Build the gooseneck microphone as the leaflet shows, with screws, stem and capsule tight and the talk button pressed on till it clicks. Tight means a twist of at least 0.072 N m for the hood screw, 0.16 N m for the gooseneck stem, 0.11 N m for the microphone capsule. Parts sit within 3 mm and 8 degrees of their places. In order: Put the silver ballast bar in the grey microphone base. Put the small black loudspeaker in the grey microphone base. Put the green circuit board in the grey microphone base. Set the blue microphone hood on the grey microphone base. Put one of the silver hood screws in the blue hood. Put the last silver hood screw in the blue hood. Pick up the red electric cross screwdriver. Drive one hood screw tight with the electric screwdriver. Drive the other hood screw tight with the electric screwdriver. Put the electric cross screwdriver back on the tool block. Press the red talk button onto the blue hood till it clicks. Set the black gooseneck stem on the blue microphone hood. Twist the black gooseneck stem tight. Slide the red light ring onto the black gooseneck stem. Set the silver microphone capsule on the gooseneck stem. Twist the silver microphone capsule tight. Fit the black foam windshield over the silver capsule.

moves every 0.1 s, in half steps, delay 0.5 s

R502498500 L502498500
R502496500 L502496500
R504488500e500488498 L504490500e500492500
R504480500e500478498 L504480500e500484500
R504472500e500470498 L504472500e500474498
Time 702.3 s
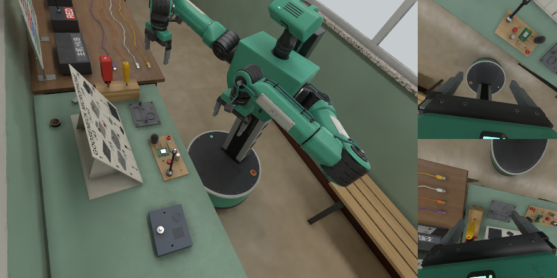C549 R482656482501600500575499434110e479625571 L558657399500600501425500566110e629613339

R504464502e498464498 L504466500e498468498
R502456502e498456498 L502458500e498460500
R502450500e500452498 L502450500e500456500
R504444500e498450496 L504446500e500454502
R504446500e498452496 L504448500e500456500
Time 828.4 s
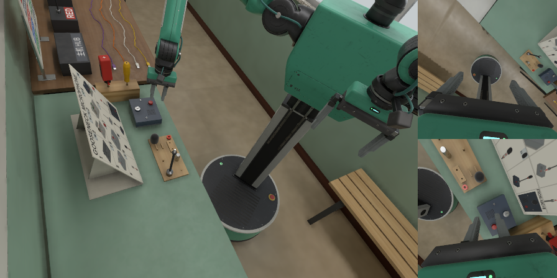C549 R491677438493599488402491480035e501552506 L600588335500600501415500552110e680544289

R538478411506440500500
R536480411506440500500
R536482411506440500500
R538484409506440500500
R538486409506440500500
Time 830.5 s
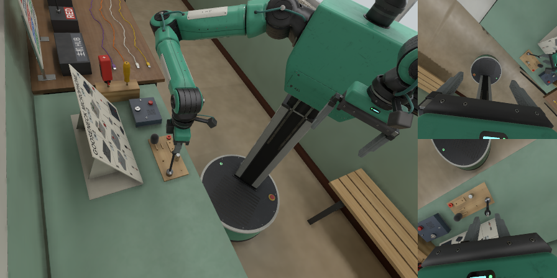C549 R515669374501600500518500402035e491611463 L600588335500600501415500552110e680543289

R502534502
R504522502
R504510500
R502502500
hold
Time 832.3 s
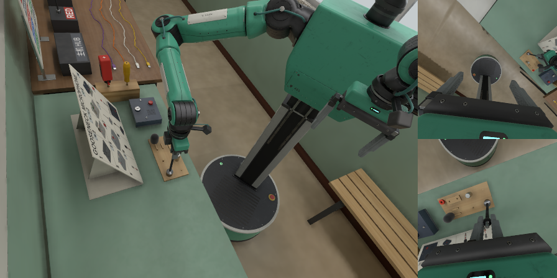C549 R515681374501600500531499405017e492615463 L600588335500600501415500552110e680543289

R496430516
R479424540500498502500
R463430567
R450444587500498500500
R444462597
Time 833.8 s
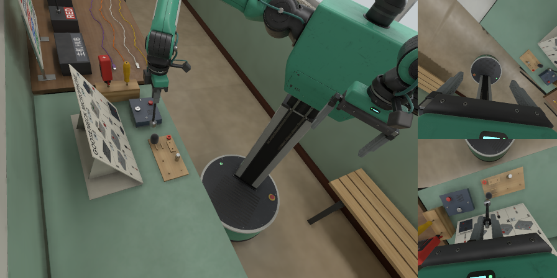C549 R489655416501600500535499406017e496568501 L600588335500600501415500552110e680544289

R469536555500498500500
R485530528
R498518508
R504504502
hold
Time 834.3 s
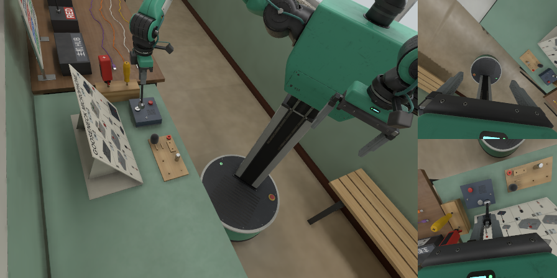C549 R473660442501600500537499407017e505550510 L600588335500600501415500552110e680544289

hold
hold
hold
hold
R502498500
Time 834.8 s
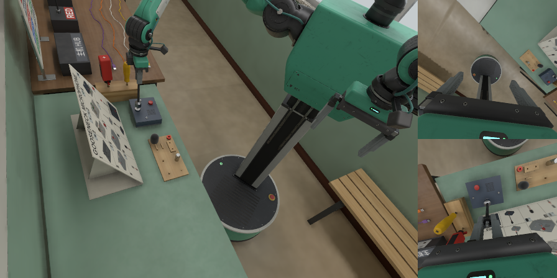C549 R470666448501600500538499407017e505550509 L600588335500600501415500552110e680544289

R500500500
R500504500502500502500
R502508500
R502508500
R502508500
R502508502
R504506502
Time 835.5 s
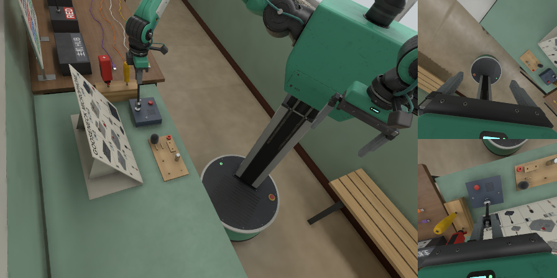C549 R469666448501600500538499407017e504551509 L600588335500600501415500552110e680544289

hold
hold
hold
R502500500500508500500
R502500500500520500500
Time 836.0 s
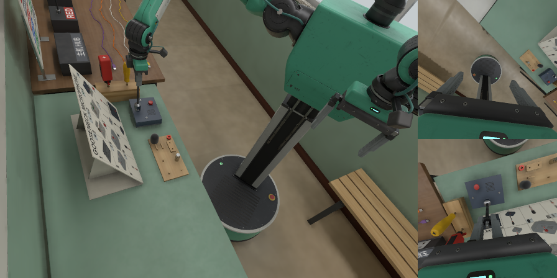C549 R469669448501600500538500407017e503552508 L600588335500600501415500552110e680544289

R504500500500546500500
R504500500500574500500
R504500500500588500500
R504500500500592500500
R504500500500594500500
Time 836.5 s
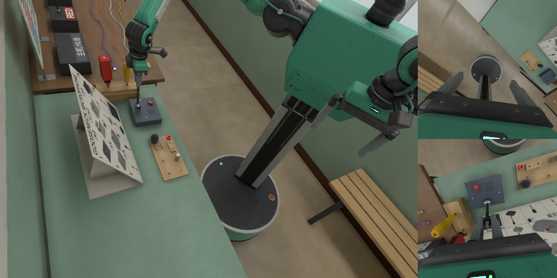C549 R469669448501600500531500405017e503552508 L600588335500600501415500552110e680544289

R504500500500594500500
R504500500500594500500
R502500500500594500500
R502498500500594500500
R504500500502594500500
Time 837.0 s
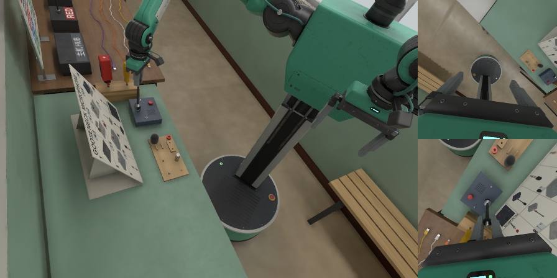C549 R469669448501600500456500410017e503552508 L600588335500600501415500552110e680544289

R502500500502594500500
R502500500500594500500
R502500500500594500500
R502500500500594500500
R502500500500592500500
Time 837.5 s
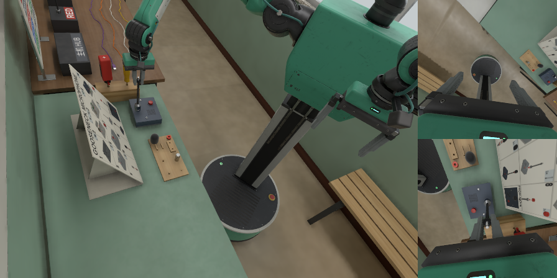C549 R469669448500600500403500475017e503551508 L600588335500600501415500552110e680544289

R502500500500592500500
R502500500500592500500
R502500500500594500500
R502500500500594500500
R502500500500592500500
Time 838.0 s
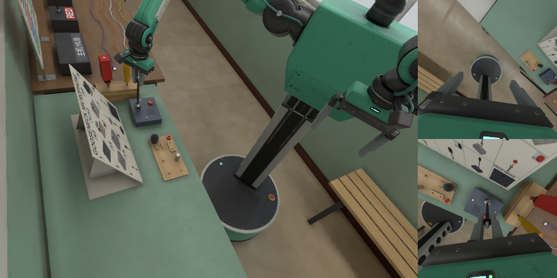C549 R469669448501600500414500551017e503551507 L600588335500600501415500552110e680544289

R502500500500592500500
R502500500500592500500
R502500500500592500500
R502500500500594500500
R502500502500594500500
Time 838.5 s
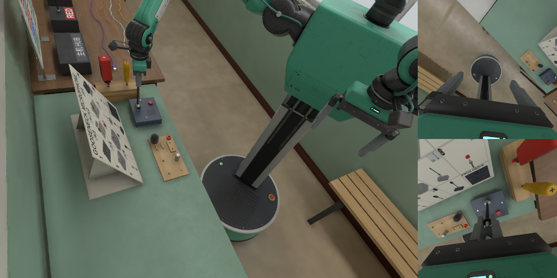C549 R469669448501600500492500600017e502550507 L600588335500600501415500552110e680544289

R502500502500592500500
R502500500502592500500
R502500500502584500500
R502500502500550500500
R502500502500518500500
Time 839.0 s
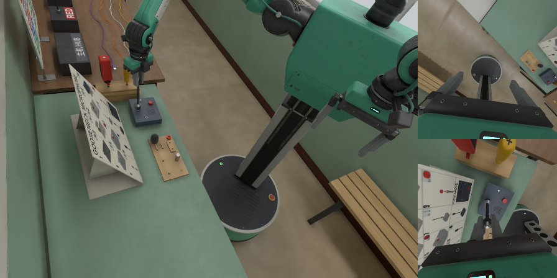C549 R469669448500600500571500571017e502550506 L600588335500600501415500552110e680544289

hold
hold
R502498502500500500500
hold
hold
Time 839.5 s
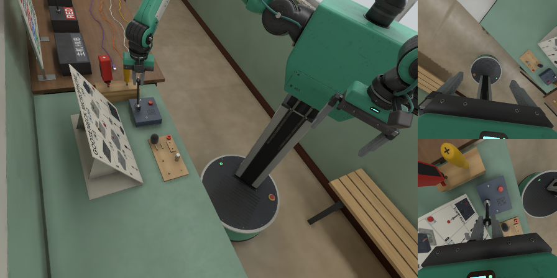C549 R469669448500600500598500521017e502550506 L600588335500600501415500552110e680544289

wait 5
R502498500500488500511
R502498502500470500500
R504498502500434500500
R504496500500400500500
R504496498500384500500
R502498500500382500500
R502498502500382500500
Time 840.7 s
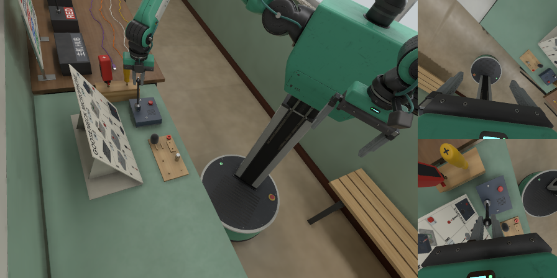C549 R469669448500600500597500524027e502549506 L600588335500600501415500552110e680544289

R502498502500380500500
R504498500500380500500
R504498500500382500500
R504496500498382500500e500508502
R502496500498382500500
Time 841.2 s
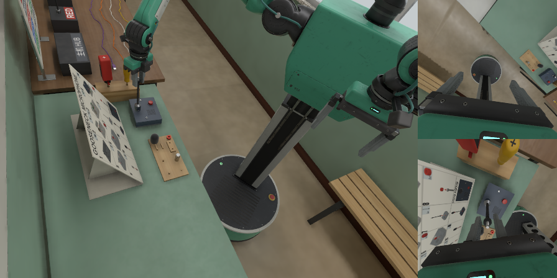C549 R469669448501600501544499590028e502549506 L600588335500600501415500552110e680544289

R502498502500382500500
R502498502500382500500
R502498500500380500500
R502498500500380500500
R504498500500382500500
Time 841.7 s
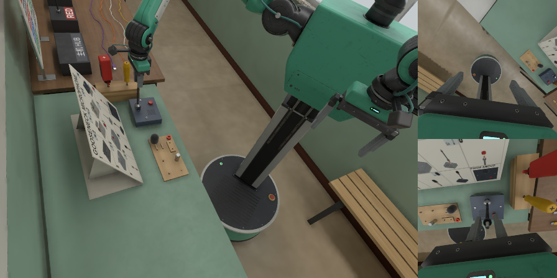C549 R469669448501600501439500580028e502550506 L600588335500600501415500552110e680544289

R504496502498382500500
R504496502498382500500e500508502
R502498500500382500500
R502498500500382500500
R502498502500382500500
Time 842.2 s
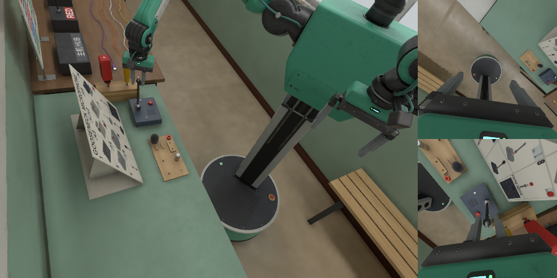C549 R469669448500600501404501470028e502550506 L600588335500600501415500552110e680544289

R502498500500382500500
R504498500500388500500
R504496500500430500500
R502496502500476500500
R502498502500496500500
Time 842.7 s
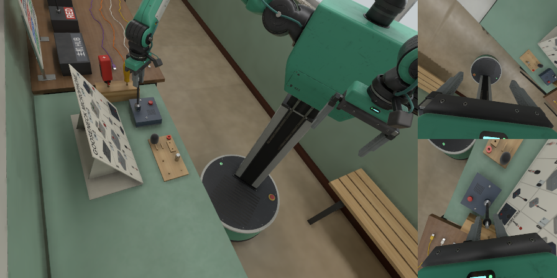C549 R469669448501600500472500404028e502550506 L600588335500600501415500552110e680543289

hold
hold
R504496500500502500472
hold
R502498500
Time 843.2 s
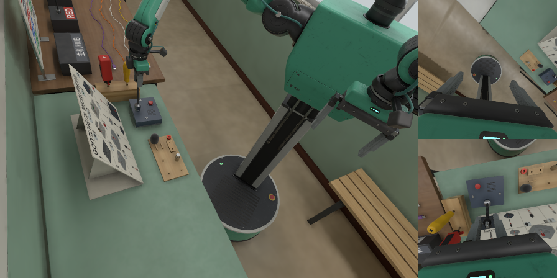C549 R469669448501600500546500411028e502550506 L600588335500600501415500552110e680544289

hold
hold
R502498500500510502500
R502498500500526502500
R502498500500556500500
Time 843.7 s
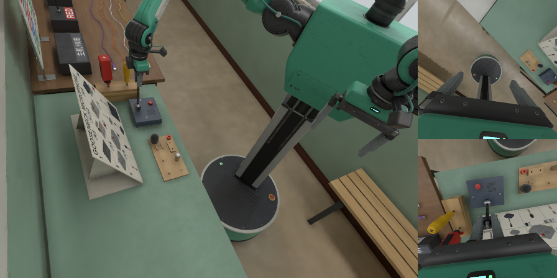C549 R469669448501600500545500411017e502550506 L600588335500600501415500552110e680544289

R502498502500582500500
R502498502500592500500
R502498500500594500500
R502498500500594500500
R502496500500594500500
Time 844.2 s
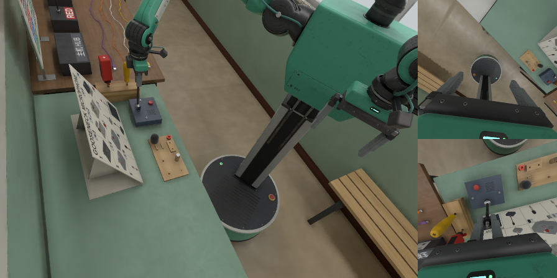C549 R469669448501600500532500405017e502550506 L600588335500600501415500552110e680543289

R502496502500594500500
R504496502502594500500
R504496502502594500500
R504496502500594500500
R504496500500596502500
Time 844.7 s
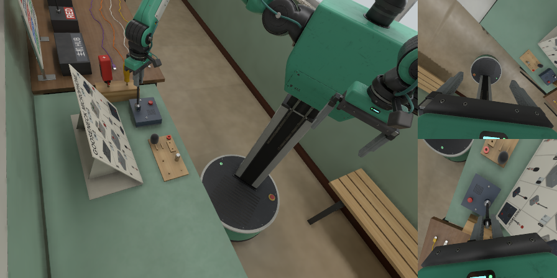C549 R469669448501600500450500414017e502549506 L600588335500600501415500552110e680544289

R502496500500596502500
R502496502500594500500
R502496502502594500500
R504496502502594500500
R504496502502594500500
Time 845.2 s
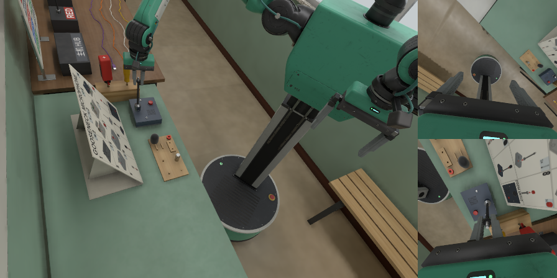C549 R469669448500600500400500493017e502548505 L600588335500600501415500552110e680543289

R504496502500594500500
R504496500500594500500
R504496500500594500500
R504496500500594500500
R504496500502596500500
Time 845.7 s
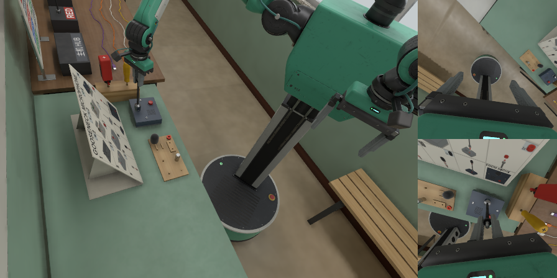C549 R469669448500600501425500566017e502548505 L600588335500600501415500552110e680543289

R504496500502596500500
R502496500500594500500
R502496500500594500500
R502496500500594500500
R502496500500594502500
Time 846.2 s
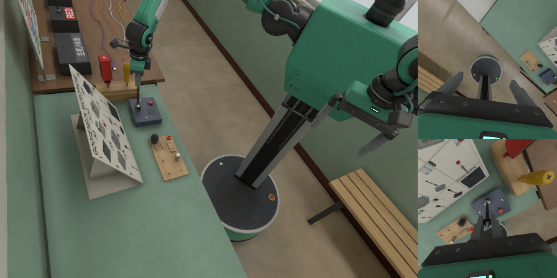C549 R469669448501600500512499599017e501548504 L600588335500600501415500552110e680543289

R502496500500594502500
R502496500500576500500
R502496500500540500500
hold
hold
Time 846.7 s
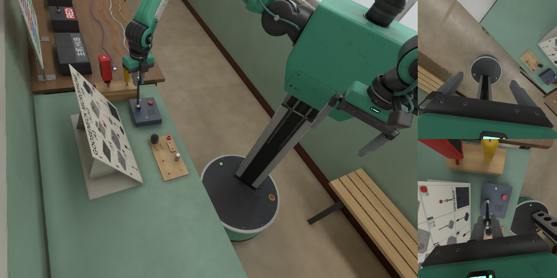C549 R469669448500600500584500554017e501547503 L600588335500600501415500552110e680544289

R502496500500488500511
R502496500500470500500
R504496502500434500500
R504498502500400500500
R504498502500386502500
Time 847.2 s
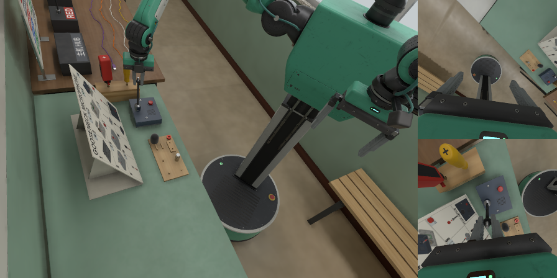C549 R469669448500600500598500521017e501547503 L600588335500600501415500552110e680544289

R504498500500382502500
R502496500500382500500
R502496500500382500500
R502498502500382500500
R504498502500380500500
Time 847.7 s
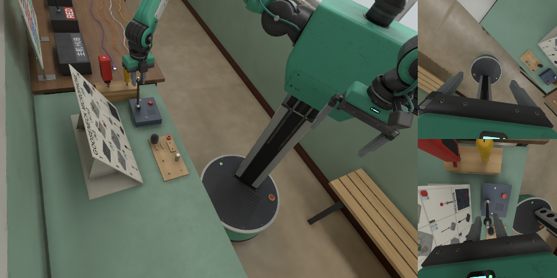C549 R469669448501600500571499571028e501547503 L600588335500600501415500552110e680544289

R502498500500380500500
R502496500500382500500e502512508
R502498500500382500500
R504498500500382500500
R504498502500382500500
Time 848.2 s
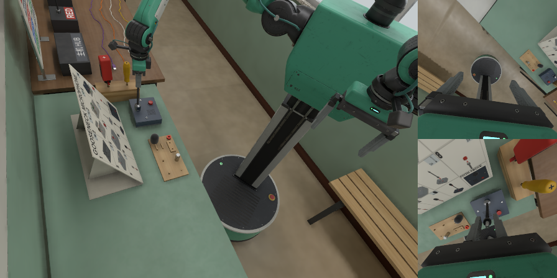C549 R469669448500600501469500595028e501547503 L600588335500600501415500552110e680543289

R504496500500380500500
R502498500500380500500
R502498500500382500500
R502498502500382500500
R504496502500382500500
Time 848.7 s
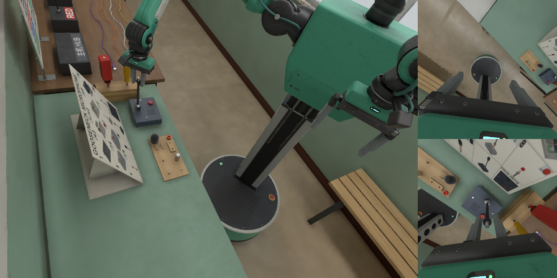C549 R469669448500600501401500515028e501548504 L600588335500600501415500552110e680544289

R504496500500382500500
R502498500500382500500
R502498500500382500500
R502498502500390500500
R504498502500430500500
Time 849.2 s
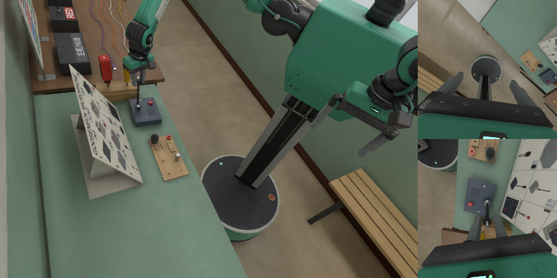C549 R469669448500600501443500418028e502548505 L600588335500600501415500552110e680544289

R502498500500474500500
R502496500
hold
R504498502500500500472
hold
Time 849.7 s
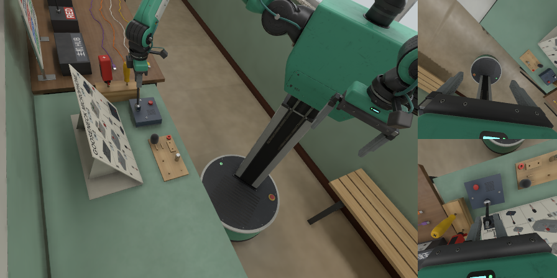C549 R469669448500600500544500410028e502548505 L600588335500600501415500552110e680544289

hold
hold
R502498500500502500500
R502498500500512500500
R504498500500528500500
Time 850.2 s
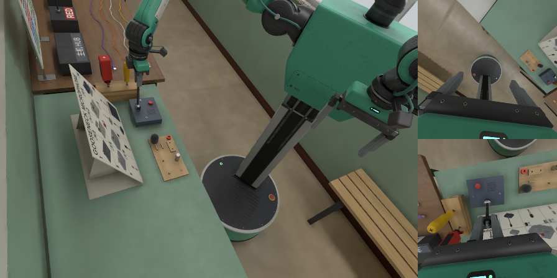C549 R469669448500600500546500411017e502548505 L600588335500600501415500552110e680544289

R504498500500556500500
R502498500500580500500
R502498500500592500500
R504498500500594500500
R504498502500594500500
R502498500500594500500
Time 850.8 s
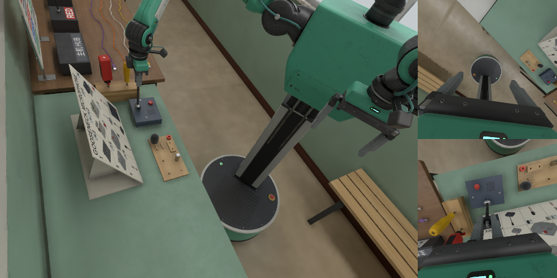C549 R469669448500600500532500405017e502548505 L600588335500600501415500552110e680544289

R502496500500594500500
R504496500500594500500
R502496500500594500500
R502496500500594500500
R502496500500596500500
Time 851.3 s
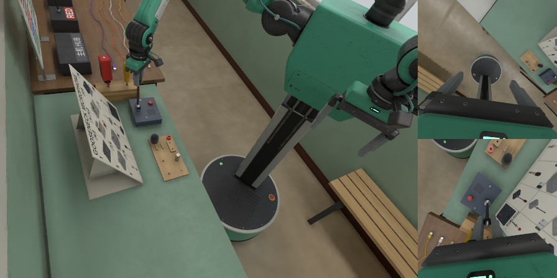C549 R469669448500600500457500410017e501547504 L600588335500600501415500552110e680544289

R502496500500596500500
R502496500500594500500
R502496500500594500500
R504496502500594502500
R504496502500594502500
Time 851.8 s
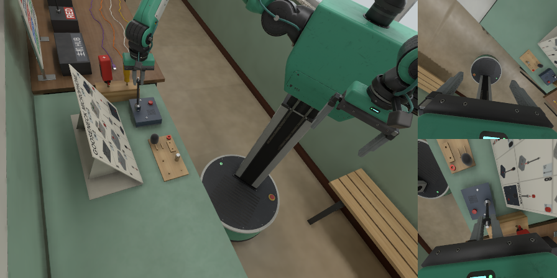C549 R469669448500600500403500475017e501547503 L600588335500600501415500552110e680544289

R502496502500594500500
R502496500500594500500
R504496500500594500500
R504496502500596500500
R502496500500596500500
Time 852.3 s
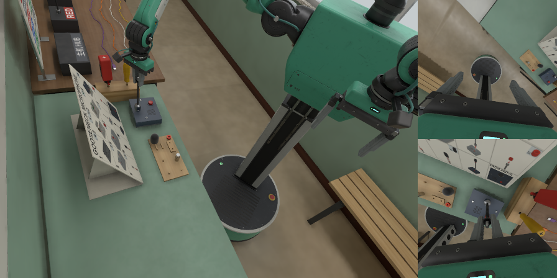C549 R469669448500600500419500559017e501546503 L600588335500600501415500552110e680544289

R502496500500594500500
R504496502500594500500
R504496502500594500500
R504496502500594500500
R504496500500594500500
